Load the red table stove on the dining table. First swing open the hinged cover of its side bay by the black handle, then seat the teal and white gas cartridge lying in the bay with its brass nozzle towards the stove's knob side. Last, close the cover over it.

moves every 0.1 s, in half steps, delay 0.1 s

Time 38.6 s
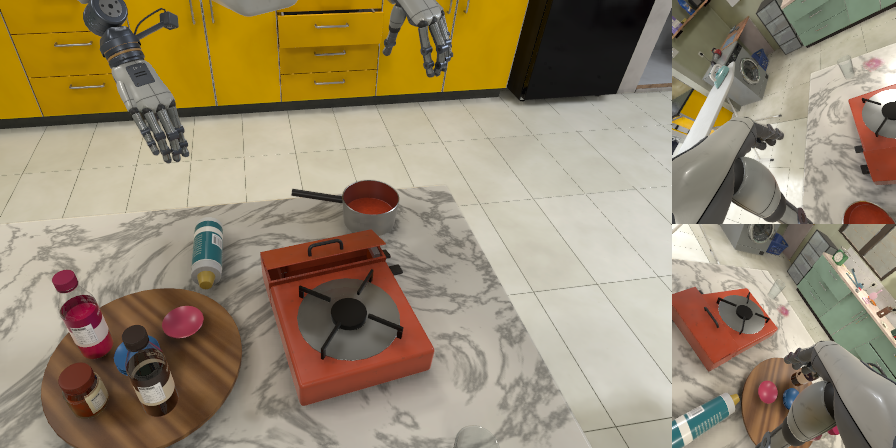C541 R429621448501600500566500425096t515488623i521606624m504606625r487607622l472604602e381520493 L538595481500600500435500576096t515512623i521394624m504394625r487393622l472396602e537580557

hold
R500504500 L500504500
R500516500e500516500 L500516500e500516500
R500530500e500530500 L500530500e500532500
R500542500e500542500 L500542500e500542500
R500552500e499552498 L500552500e500546502
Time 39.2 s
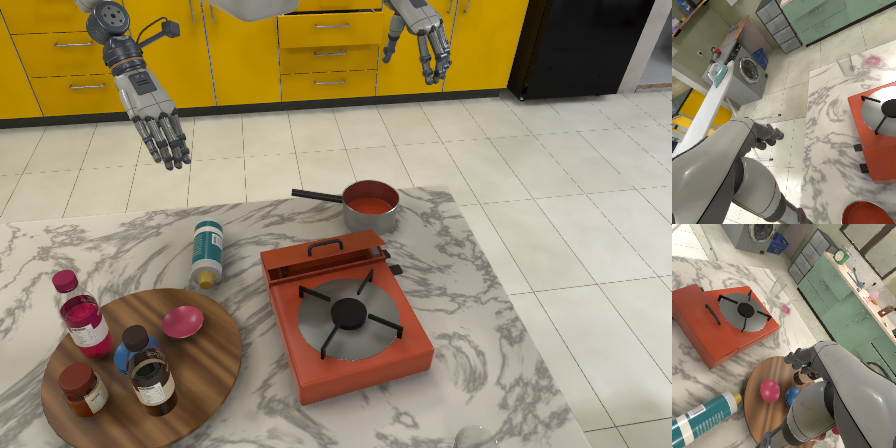C541 R429626448501600500566500425096t515488623i521606624m504606625r487607622l472604602e380524493 L538599481500600500435500576096t515512623i521394624m504394625r487393622l472396602e537584557

R500550500e499550498 L500552500e500546502
R500542498e500542500 L500542500e500542500
R500540498e500540500 L500540500e500542500
R500540500e500540500 L500540500e500540500
R500538500e500538500 L500538500e500540500
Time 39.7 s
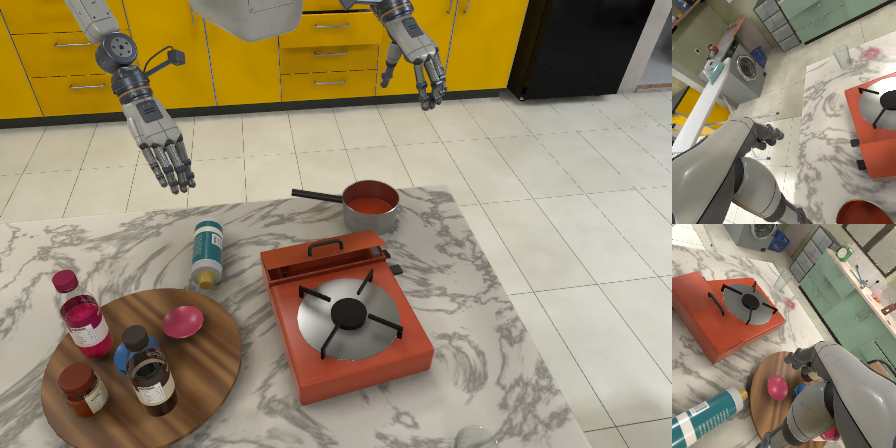C541 R429639448501600500566500425096t515488623i521606624m504606625r487607622l472604602e380537493 L539613481500600500435500576096t515512623i521394624m504394625r487393622l472396602e537596558

R500540500e500540500 L500540500e500540500
R500538502e500538502 L500538500e500540498
R500528500e503530505 L500528500e501534496
R500514500e503514503 L500514500e501520496
hold
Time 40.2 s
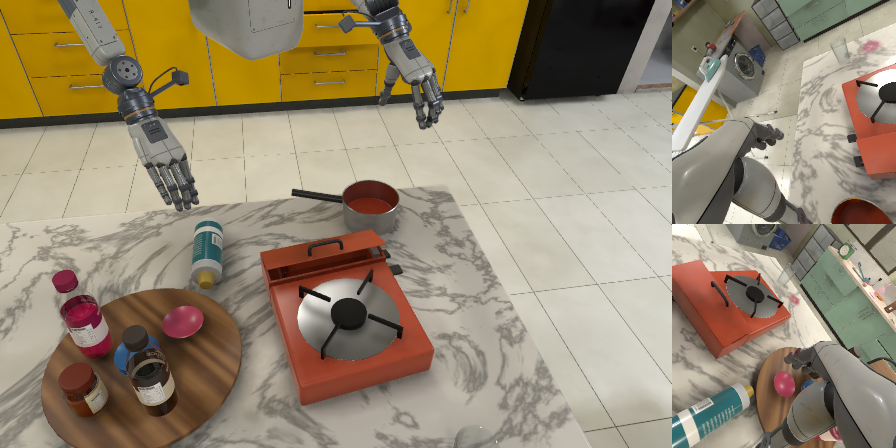C541 R429648448501600500566500425096t515488623i521606624m504606625r487607622l472604602e380547493 L539622481500600500435500576096t515512623i521394624m504394625r487393622l472396602e537607557

hold
hold
hold
R515520500497508497500t500502501i500498501m500498500r500498500l500498501 L505500512e514496512
R535538501491518494500t500512501i500488501m500488500r500488500l500491505 L512500526e527494525
R564542500489522493500t500511501m500488500r500488500l500492504 L519500540e528502536
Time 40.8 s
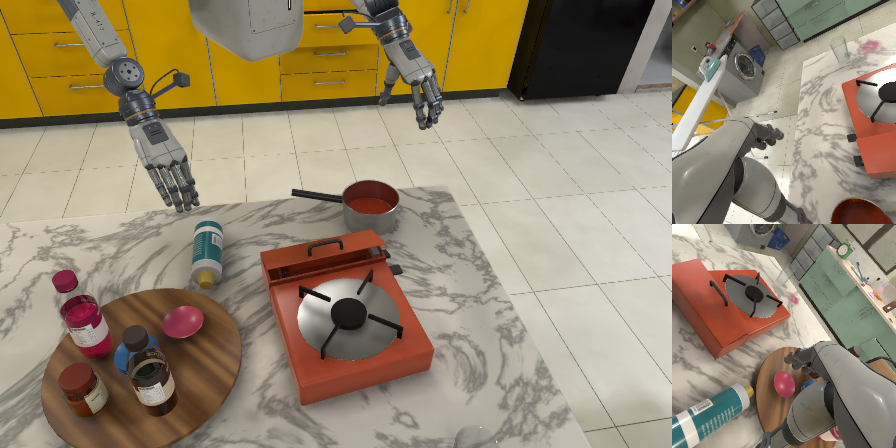C541 R430650448501600499564498423096t515488623i521605624m504606625r487606622l472604603e380550493 L539622482500600500434500576096t515512623i521394624m504394625r487393622l472396602e538607558

R585540499489520493500t500513500i500488500m500488500r500489500l501493503 L523502549e525510541
R591534500491518496500t500512500i500489500m500488500r500488500l501489503 L526502554
R585524499494514499500t500512500i500488500m500488500r500488500l500487502e495666511 L524500553
R587520497496512499500t500514500i500489500m500488500r500488500l499489500e523664514 L525498558
R604518497495510497500t500512500i500489500m500488500r500488500 L530502563
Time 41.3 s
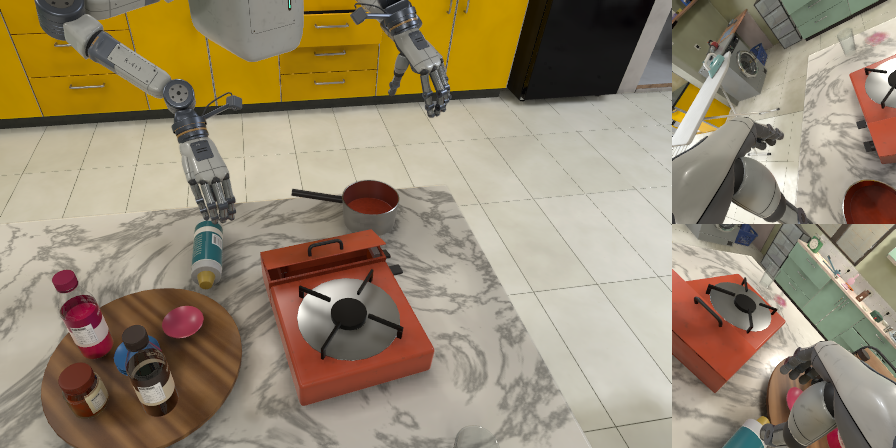C541 R450659447505599491549489413062t515508624i521584626m504585625r488586622l473585610e377584490 L545622495500600499435500576096t515512623i521394624m504394625r487393622l472396602e545610570

R608518498495510497500t500510500i500488500m500488500r500488500l500492499 L531502564
R608518498495510497500t500509500i500488500m500488500r500488500l500489500 L531500564
R606518498493510496500t500509500i500494500m500495500r500495500l500495500 L529500565
R605518500492510498500t500503500i500496500m500495500r500495500l500495500 L530500563
R607518500494510499500t500503500 L528500561
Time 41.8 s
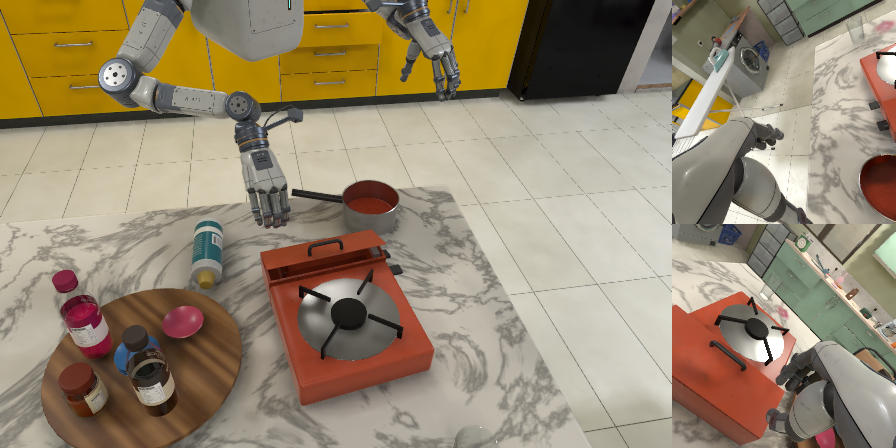C541 R479664446506599486540484410028t515525625i521567626m504568625r488568622l472570609e399617492 L553622512500600499434500576096t515512623i521394624m504394625r487393622l472396602e549612587

R603516499495510497500t500503499i500496499m500498499 L524500551
R585512499495508497500t501511497i500493498m500496499 L519500540
R560508499497504497500t500501500i500501500m500499500e561506503 L512500528
R533506500499502498500i500503501m500500501e531500500 L507500514
L503500505
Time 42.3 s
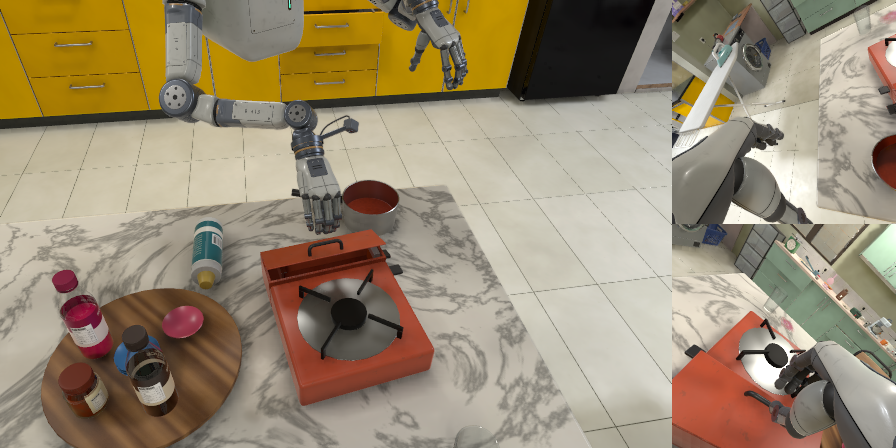C541 R504668446506598481533480408015t516533623i521562624m504564625r488566622l472568609e425626494 L559622525500600500434500576096t515512623i521394624m504394625r487393622l472396602e551611600

Rm500501500
hold
R500500500
hold
R500504498
R499516496
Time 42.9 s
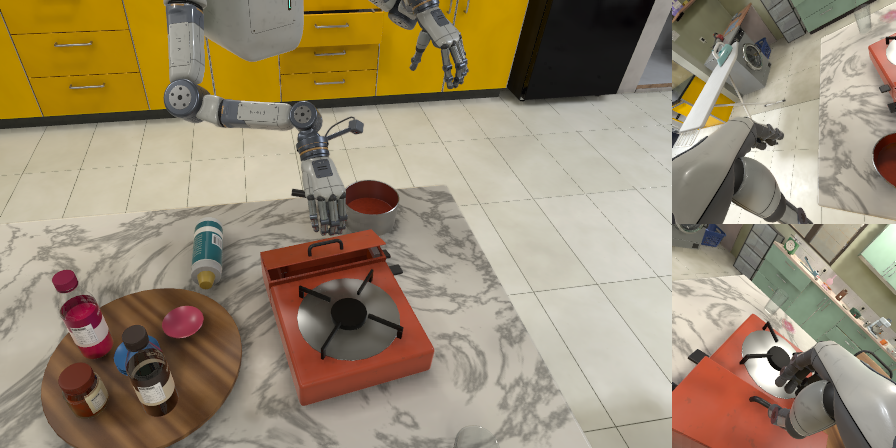C541 R506668446507598481532479408022t515529624i521566626m504565625r488566622l472568609e427626494 L559622526500600500434500576096t515512623i521394624m504394625r487393622l472396602e551611601

R498528493500502500500t500505500i500494500m500495500r500495500l500495500
R496534493
R496534491i500494500m500495500r500494500l500495500
R498532491498500500500t500504500i500494500m500495500r500494500l500495500
R497526495t500504500i500494500m500495500r500494500l500495500
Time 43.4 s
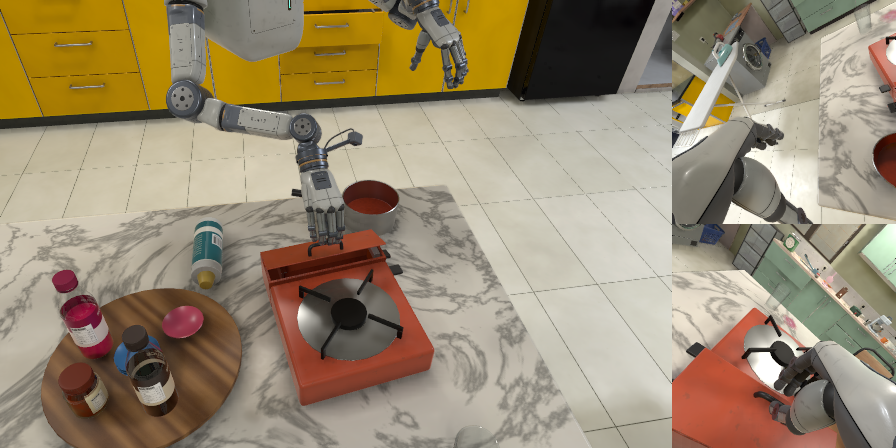C541 R505675444507598481531480407012t515533624i521560626m504560625r488561622l472563609e428627495 L559622526500600500434500576096t515512623i521394624m504394625r487393622l472396602e551611601

R497516497t500499500i500493500m500495500r500494500l500495500
Ri500494500m500495500r500494500l500495500
Rm500495500r500499500l500495500
Rt501508498i500495498m500499499r500498499
Rt501515496i499493497m500499498r500497498l501495500
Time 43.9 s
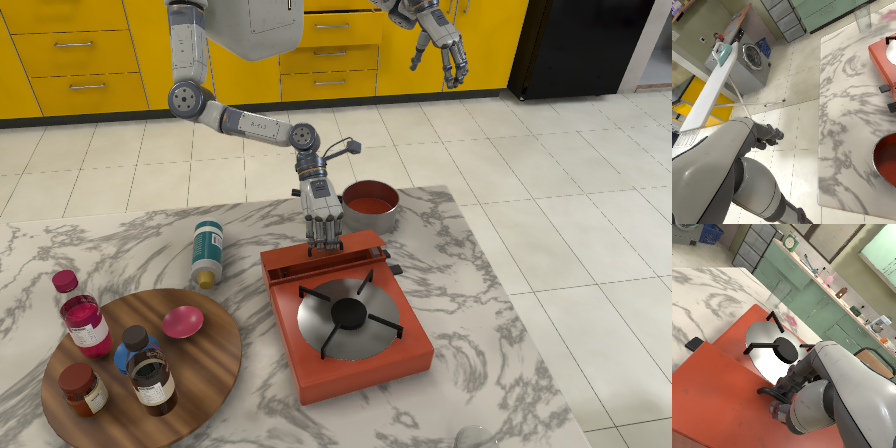C541 R505679443507598480531479407005t515533624i521552626m504553626r487553622l472555609e428628496 L559622526500600500434500576096t515512623i521394624m504394625r487393622l472396602e551611601

Rt502519494i499491496m500498498
R498494508i499491496r501497499
R497486514t502518494i499490496m500497499l500498500
R495478521
R494476523
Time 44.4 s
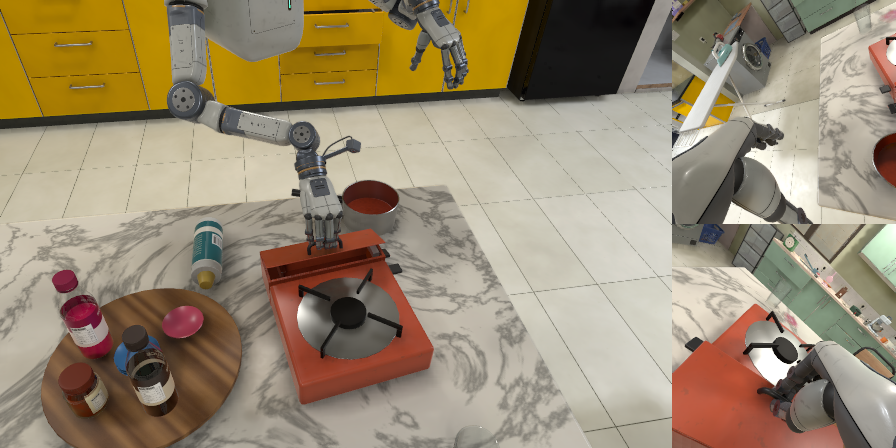C541 R504678444507598480531479407001t515535624i521550625m504552624r488553622l473550609e427628496 L559622525500600500434500576096t515512623i521394624m504394625r487393622l472396602e551611601

R496484516
hold
hold
R499496504498500500500
R494490515489500495500t502520493i500493497m500499499
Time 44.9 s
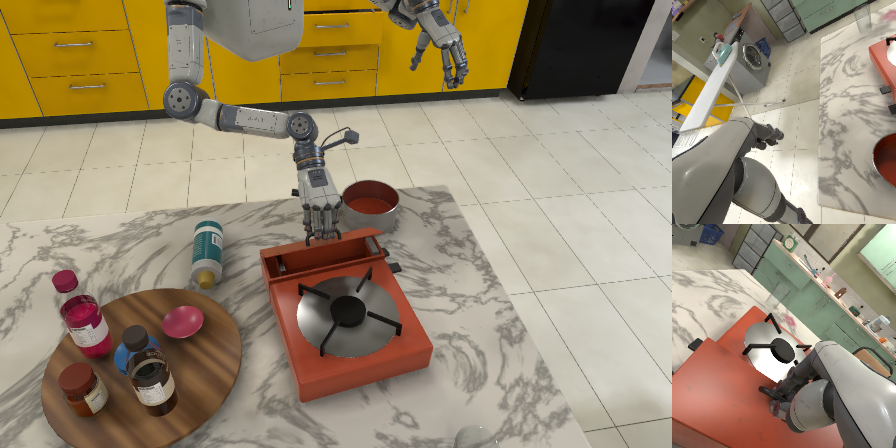C541 R503675447507598480531479407001t515534625i521549625m504551624r488552621l472549609e425628496 L560622526500600500434500576096t515512623i521394624m504394625r487393622l472396602e551611601

R490486531477500492500
R488488538473500491500e470514521
R487492542473500491500
R487496542473500491500
R487502542473500491500
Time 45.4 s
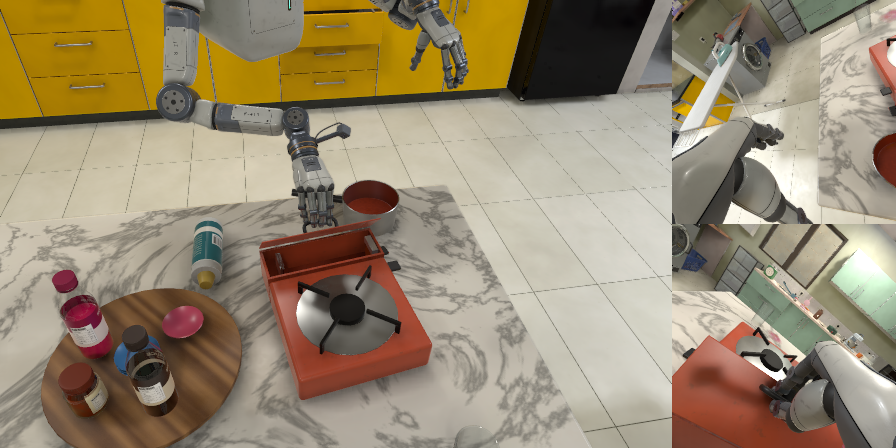C541 R501672454514590459529457415001t515535625i522549625m504552624r488552622l472549609e419631501 L560622526500600500434500576096t515512623i521394624m504394625r487393622l472396602e551611601

R488506540473500491500
R488510540473500491500
R489514536473498491500
R490516532473498491500
R488520532473500491500
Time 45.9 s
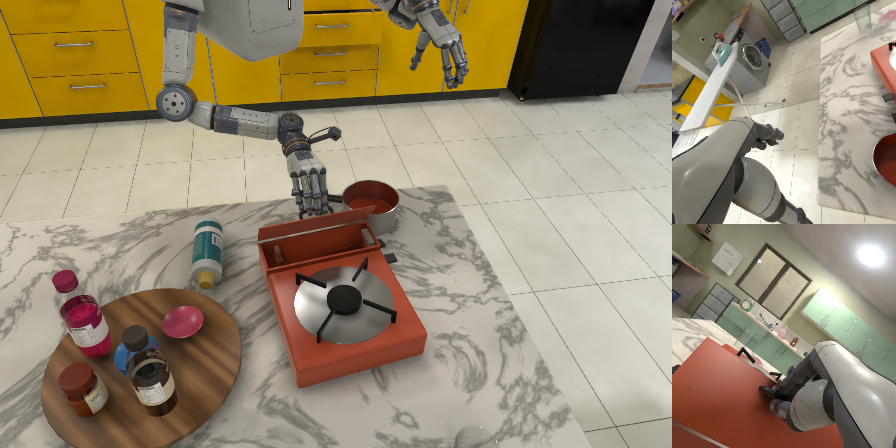C541 R498671462521574436524433430000t515536624i522550626m504552624r488553622l472549609e415635509 L559622526500600500434500576096t515512623i521394624m504394625r487393622l472396602e551611601

R490524531475500492500t501514496i499493498r500498499
R491528529475500492500t500504499i499497499m500499500r500499499
R489530526477500494500t500497501i500499500m500500499r500500499l500501500
R490530524486498499500t500494500i499500500m500501499r501501499l500502500
R491530520t500492501i500501500m500502499r501502499l500504500
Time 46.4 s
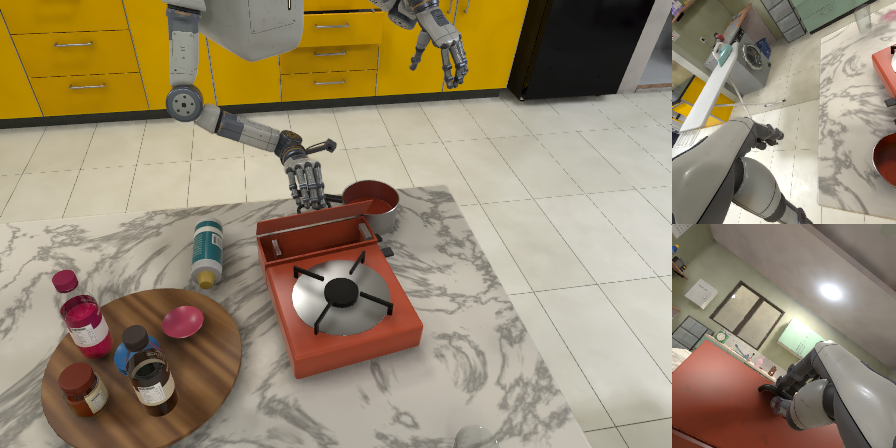C541 R497672468527553420516415449004t515537624i522556627m503556625r487558623l472550610e418638515 L559622526500600500434500576096t515512623i521394624m504394625r487393622l472396602e551611601

R492528516t500492500i500510498m501507499r501506499l501516499
R494524517506500501500t500496500i499509497m501506498r500506499l501515499
R490514522i499508496m501503498r500501498l501509499
R489498528i499503496r500497497l500503500
R487476534513500505500i499499497m501496498r500494497
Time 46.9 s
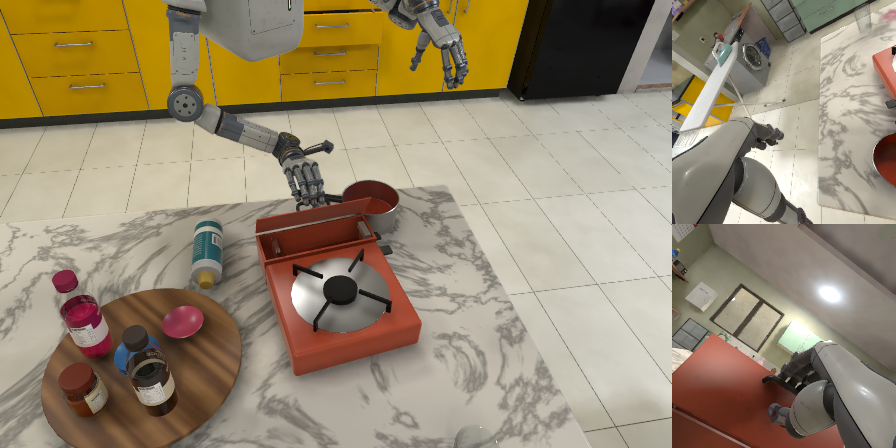C541 R495675472527554420517416449026t515529624i521571625m504570626r488571623l473566609e417639517 L560622526500600500434500576096t515512623i521394624m504394625r487393622l472396602e551611601

R487458534521500507500i499495500m501495499r500493498e462492497
R493468521515500506500i500494502m500496500
R498492508r500499501
Rm499499501
hold
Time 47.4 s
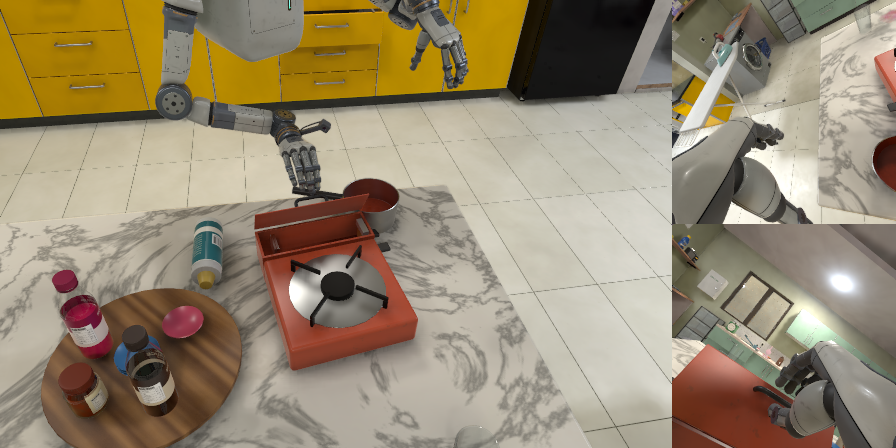C541 R493669477525563426520422440020t515529624i521565625m504564625r488564621l472566609e411637517 L559622526500600500434500576096t515512623i521394624m504394625r487393622l472396602e551611601

R497500497502502500500t500493500i500507500m500507500r500508501l500507500
R480494489510512502500t500481500i500519500m500517500r500519500l500519500
R461488482517524504500t500473500i500527500m500523500r500527500l500525498
R452486478526532504500i500520500m500520500
R451486475530534503500m500513500
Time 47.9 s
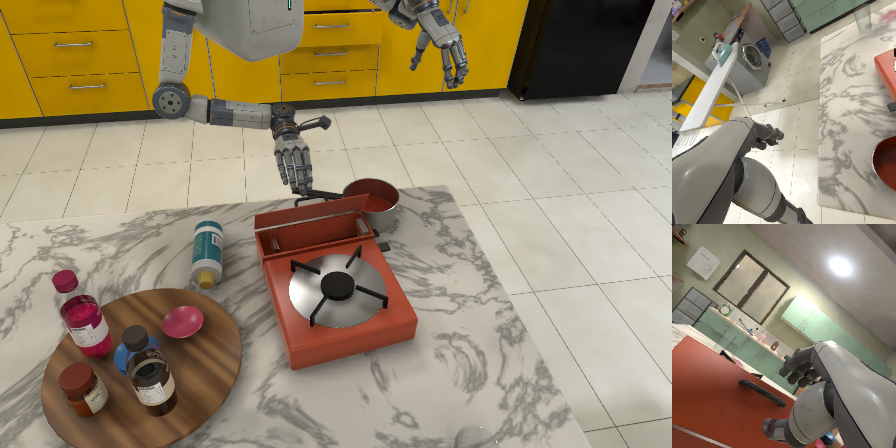C541 R487667475515570430514429431063t515508625i521587626m504584625r487587622l472589609e409637518 L559622526500600500434500576096t515512623i521394624m504394625r487393622l472396602e551611601

R452486476532536502500m500506500
R452486476533536500500t500499500
R454488476532536498500e509502498
R454490476530536495500e512502495
R456490477531536493500e516504504
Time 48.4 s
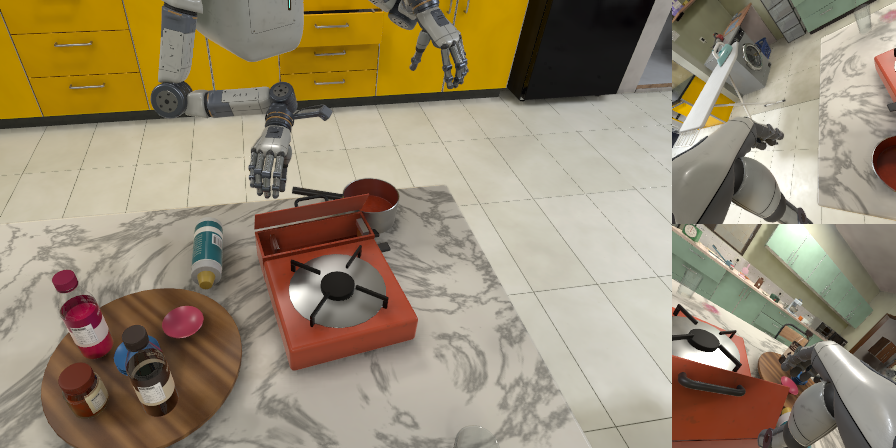C541 R473665469495589454486454412076t515501624i521592625m504592625r487593621l472593607e409638519 L559622526500600500434500576096t515512623i521394624m504394625r487393622l472396602e551611601

R454492478529536491500e518506511
R454496478528538488500
R454498476526538486500
R454500476524536485500
R452506476522538485500
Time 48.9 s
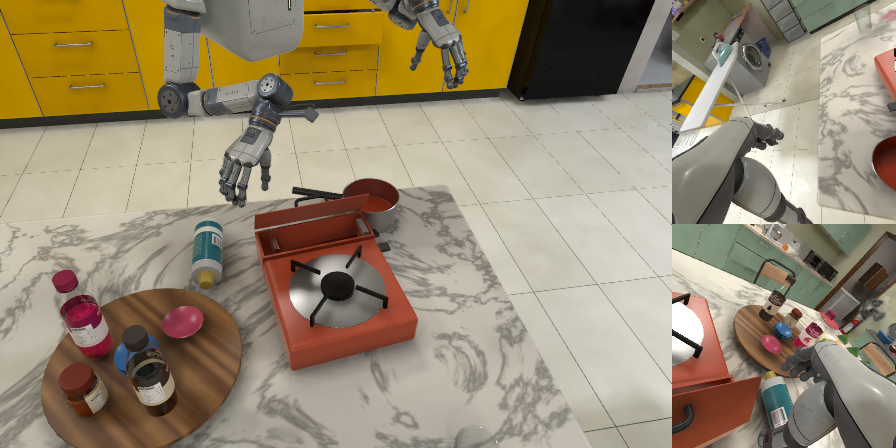C541 R460664464495598483452482414076t515501624i521592625m504592625r488593621l472593607e414639520 L559622526500600500434500576096t515512623i521394624m504394625r487393622l472396602e551611601

R452512478521540483500
R454518478519540482500
R453528480515540483500
R453534480512542484500
R453542482504546491500
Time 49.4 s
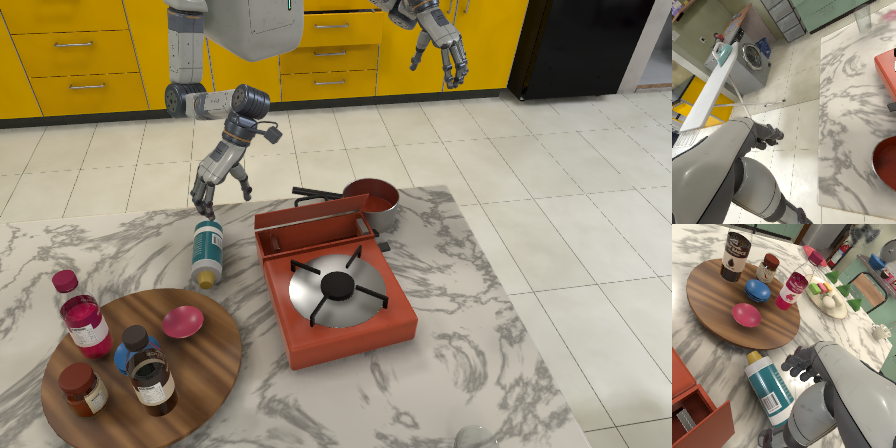C541 R447669459509600500422507438076t515501624i521592625m504592625r487593621l472593607e417640521 L559622526500600500434500576096t515512623i521394624m504394625r487393622l472396602e551611601

R455548483499546496500e508500502
R453554482498548500500
R453554480498546501500
R463546484498536501500
R472532489498524500500
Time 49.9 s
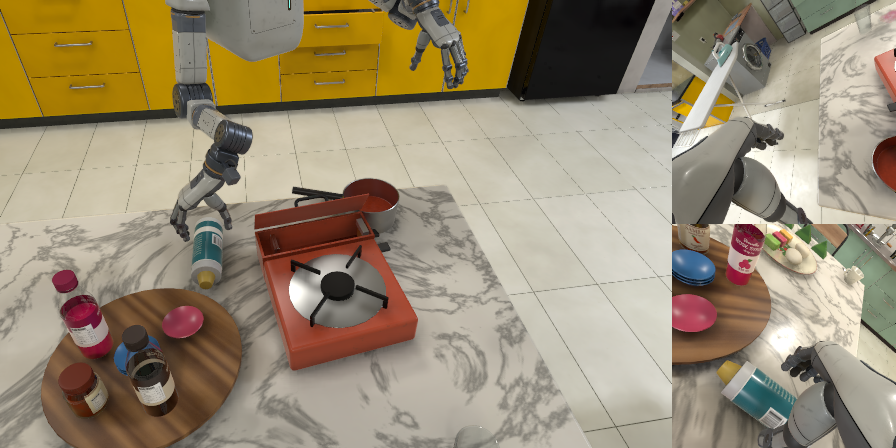C541 R435683454512599496403511477076t515501624i521592625m504592625r487593621l472593607e420640521 L559622526500600500434500576096t515512623i521394624m504394625r487393622l472396602e551611601

R485516494
hold
R500500500
hold
R501498502t500506500i500494500m500494500r500494500l500490502
R515482508500494502500t500512500i500488500m500488500r500488500l500482502
R527464515499484506500t500512500i500488500m500488500r500488500
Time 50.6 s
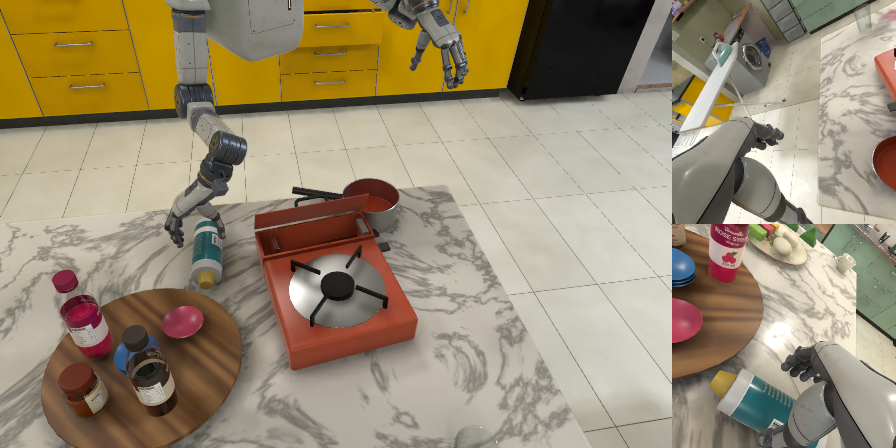C541 R432686453512599495402511484074t515502624i521591625m504591625r488592621l472590608e421640521 L559622526500600500434500576096t515512623i521394624m504394625r487393622l472396602e551611601

R541446525499466512500t500511500i500488500m500488500r500488500l500488500
R550436531498448516500t500510500i500488500m500488500r500488500l500490500
R552436530496442516500t500510500i500488500m500488500r500488500l500495500
R556444531494438517500t500510500i500494500r500490500l501496500e487502511
R561454530492438516500t500509500i500494500m500494500r500495500e489502512
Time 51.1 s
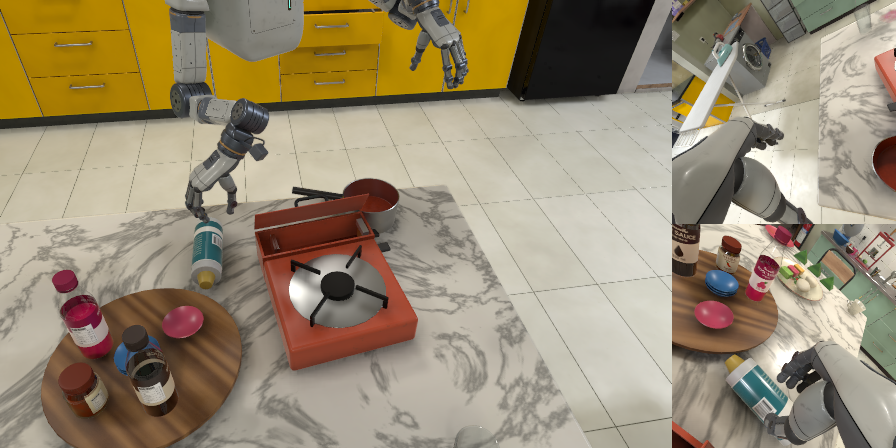C541 R443672459503600495413500450036t515520625i521570626m504571626r488571622l472569609e419640523 L559622526500600500434500576096t515512623i521394624m504394625r487393622l472396602e551611601

R565466529490440514500t500502499i500497499m500498499r500497500e494502515
R569476528488438514500t500507498i500493499m500496499e495502521
R571486528487438511500t500503500i500498500m500499500e486500513
R574494527485438509500t501508499i500497500m500498500
R572500524484440508500t500499501i500502501m500500501
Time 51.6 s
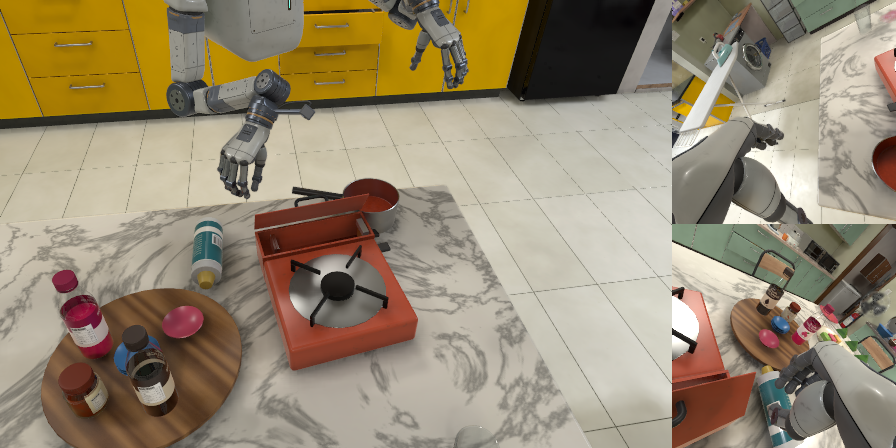C541 R461663467495598483458482411018t515530623i521562625m504564625r488565622l473567609e416641527 L559622526500600500434500576096t515512623i521394624m504394625r487393622l472396602e551611601

R574504525482440506500i500502500
R578506526483440502500
R583506529485440500500
R582504527485446500500e492492473
R565504520490464498500e505496479
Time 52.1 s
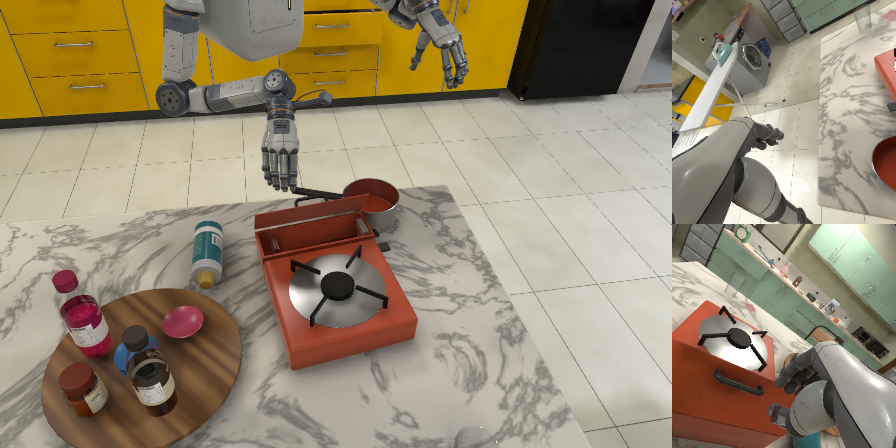C541 R483663473505594466513466407020t515530624i521564625m504564626r488565622l473567609e411639524 L559622526500600500434500576096t515512623i521394624m504394625r487393622l472396602e551611601

R545504511495482497500
R523502506
hold
R500500500500500500500
hold
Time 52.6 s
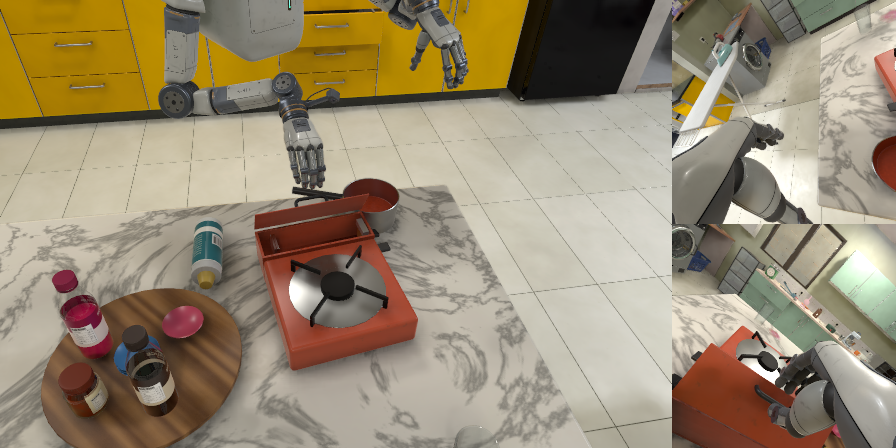C541 R494663477512592463529461413020t515529624i521564625m504564626r488565622l473567609e413639522 L559622526500600500434500576096t515512623i521394624m504394625r487393622l472396602e551611601

R499502498
R500512494
R501522488t500505500i500496500m500494499r500495500l500495500
R503526486
R503526486t500505500i500496500m500494500r500495500l500495500
R503524488t500504500i500496500m500495500r500495500l500494500
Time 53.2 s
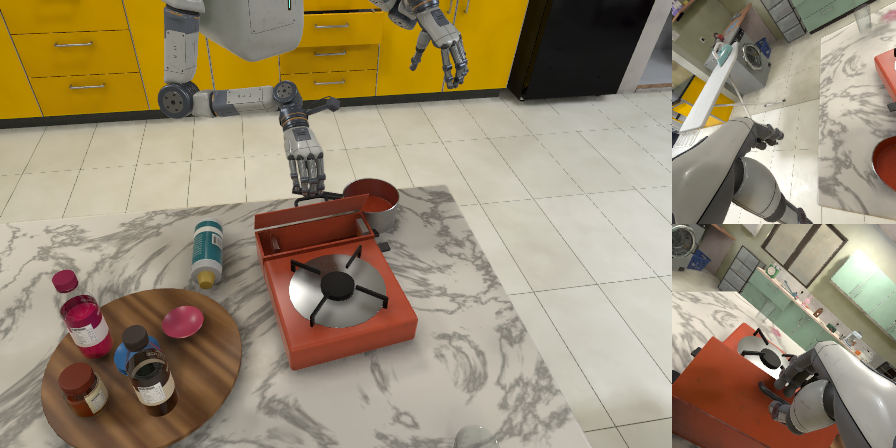C541 R495668474512592463529461413012t515534624i521561625m504559625r488561622l473562609e413639521 L559622526500600500434500576096t515512623i521394624m504394625r487393622l472396602e551611601

R500520490t500504500i500496500m500495500r500495500l500495500
R500514494t500504500i500495500m500501500r500495500l500494500
Rt500501500i500495500r500499500l500495500
Rt500499500i500495500
R500502498t500501500i500496500m500499500r500499499
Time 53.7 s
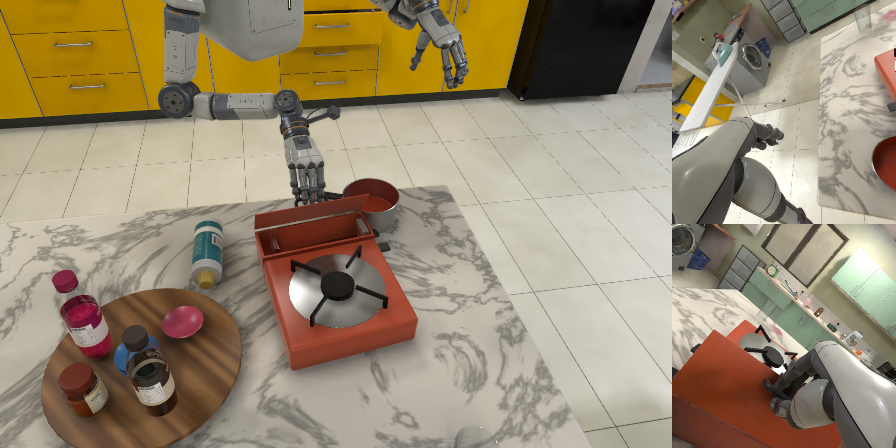C541 R495672472512592462529461413005t515537625i521555626m504558625r487557622l473554610e413639521 L559622526500600500434500576096t515512623i521394624m504394625r487393622l472396602e551611601

R503502488t501514495i500494497m500496498r500497499
R508500475t502526489i499489494m501493497r501497499
R513498458t504533483i499486492m501492496r501496499
R516494444t504531484
R518490436t504529485i498488494r500496498l500498499e520490462
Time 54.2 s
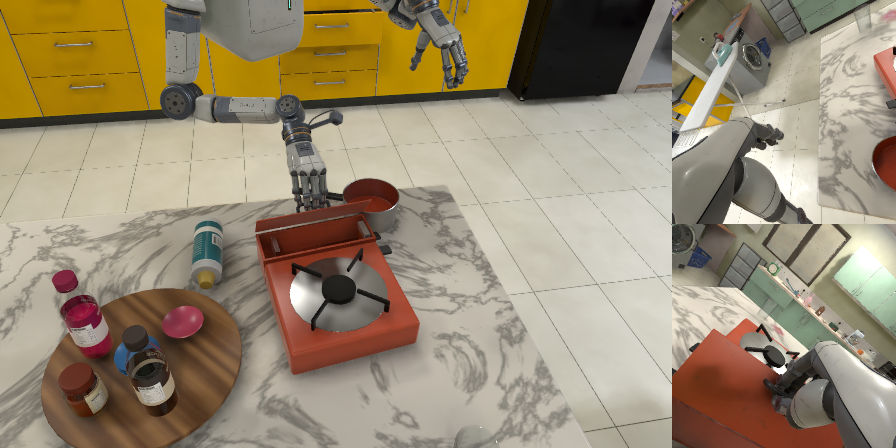C541 R497673466511592463530462412000t516541623i523550624m505552623r488555621l473553610e415639519 L559622526500600500434500576096t515512623i521394624m504394625r487393622l472396602e551611601

R519490441r500496498
R516490452l500498499
R510492468
R504492483i499487494
hold
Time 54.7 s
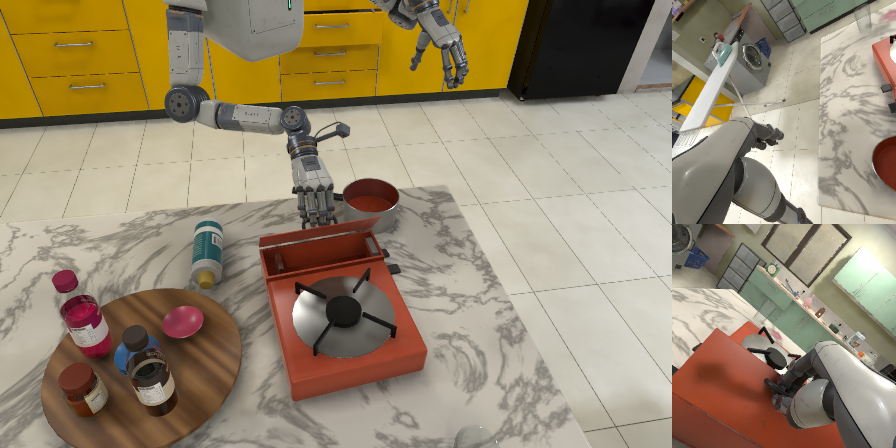C541 R500673454512592463530461413000t516542623i520551624m505552623r487554621l472552609e420637511 L560622526500600500434500576096t515512623i521394624m504394625r487393622l472396602e551611601

hold
R498494508485500494500
R494494515470500488500
R494494525464500487500
R493492529462500486500
